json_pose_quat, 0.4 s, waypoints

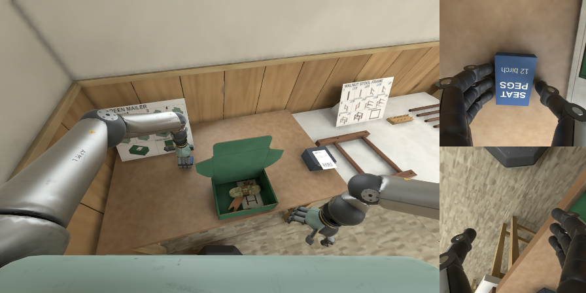R 253 -337 884, -1 0 -100, 71 71 -1, 109, tips 0 -65 145, 23 62 146, 0 62 147, -23 63 147. L 622 190 798, 0 1 -100, 100 2 0, 62, tips 0 43 145, 23 -37 147, 0 -37 147, -23 -37 146. Base. Head 0 52. Camera 131 -2 1548, 62 0 -79, 0 -100 0
{"right": {"position": [0.253, -0.337, 0.884], "rotation": [0.007, -0.383, -0.924, 0.001], "gripper": 0.109, "thumb": [0.000, -0.065, 0.145], "index": [0.023, 0.062, 0.146], "middle": [0.000, 0.062, 0.147], "ring": [-0.023, 0.063, 0.147]}, "left": {"position": [0.622, 0.190, 0.798], "rotation": [0.003, -0.699, -0.715, -0.002], "gripper": 0.062, "thumb": [0.000, 0.043, 0.145], "index": [0.023, -0.037, 0.147], "middle": [0.000, -0.037, 0.147], "ring": [-0.023, -0.037, 0.146]}, "base": [0.000, 0.000, 0.000], "head": [0.002, 0.900]}

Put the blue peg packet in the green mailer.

{"right": {"middle": [0.000, 0.063, 0.147]}, "left": {"gripper": 0.048, "thumb": [0.000, 0.035, 0.145], "index": [0.023, -0.029, 0.147], "middle": [0.000, -0.030, 0.147], "ring": [-0.023, -0.029, 0.147]}, "head": [0.002, 0.898]}
